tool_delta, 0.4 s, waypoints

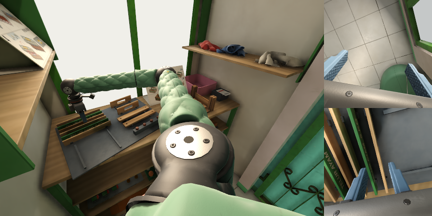R -474 516 641, 0 100 0, 67 0 -75, 40. L -524 610 -407, -11 98 -14, 7 15 99, 110. Base. Head -72 34. Camera 661, 0 56 83, 100 -1 0

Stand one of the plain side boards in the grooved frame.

R500500614500500500483 L500500500 B500500500
